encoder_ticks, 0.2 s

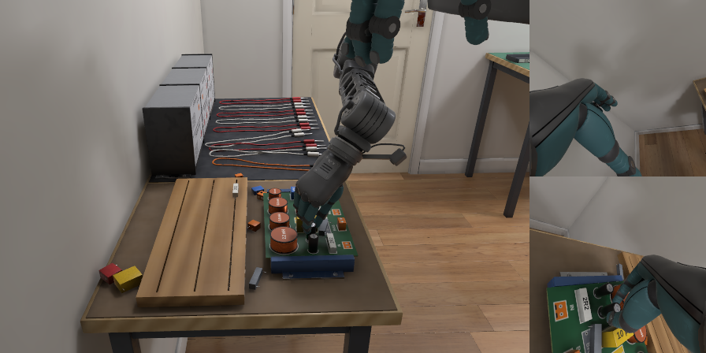R joints -5 29 -54 118 -22 -70 40, 331 -82 63, 9 -23 -97, 94 34 1, 6, tips 16 32 124, 16 59 126, 7 45 63, -10 43 55. L joints 49 60 -30 135 58 -100 53, 449 242 459, 0 0 -100, -100 0 0, 96, tips 15 12 123, 21 -106 124, 4 -106 125, -13 -107 122. Torso joints 483. Base. Camera 702 497 514, -38 -81 -45, -90 43 -1
1987,2379,1435,3394,1795,1249,2499,6,16,32,124,16,59,126,7,45,63,-10,43,55,2603,2730,1712,3588,2713,906,2655,96,15,12,123,21,-106,124,4,-106,125,-13,-107,122,483,0,0,2048

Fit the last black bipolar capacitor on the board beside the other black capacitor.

1986,2377,1435,3386,1793,1255,2502,0,17,43,121,17,48,121,7,45,63,-10,43,55,2603,2730,1712,3588,2713,906,2655,96,15,12,123,21,-106,124,4,-106,125,-13,-107,122,483,0,0,2048
